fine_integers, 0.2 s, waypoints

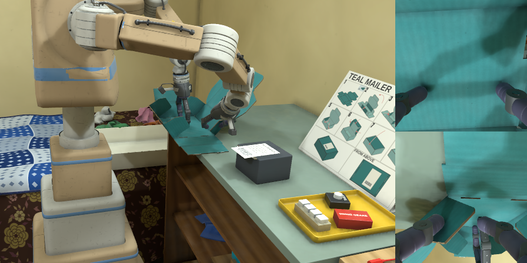R 433 -101 876, 2 74 -67, -100 3 0, 35, tips 0 -27 146, 0 25 146. L 391 91 838, 11 0 -99, 4 100 0, 73, tips 0 46 146, 0 -44 145. Base. Camera -111 -1331 1336, 35 87 -34, 94 -35 5
43336,-10127,87610,-17021,17472,7543,3528,0,-2650,14618,0,2538,14642,39120,9077,83767,558,30338,31,7324,0,4560,14600,0,-4424,14507,0,0,0

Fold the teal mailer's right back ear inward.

42856,-5680,88610,-17478,17817,7097,3467,0,-2612,14609,0,2541,14700,39131,9124,83168,485,30393,10,7206,0,4464,14636,0,-4424,14618,19,60,2
